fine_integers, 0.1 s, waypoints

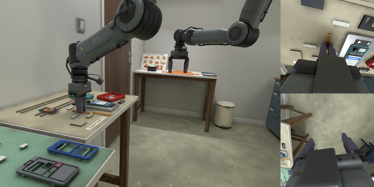R 462 -120 165, 0 0 -100, 0 -100 0, 94. L 247 440 13, 0 0 -100, 86 -51 0, 10. Base. Camera -489 376 268, 94 -26 -24, -25 -97 4
46177,-12004,16470,31415,-4,-2,9400,24723,43970,1340,27340,15474,-1,1022,0,0,0

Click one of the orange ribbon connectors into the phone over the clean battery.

46129,-11937,16484,31416,-4,-1,9400,24747,44003,1452,27339,15476,-1,0,26,21,2
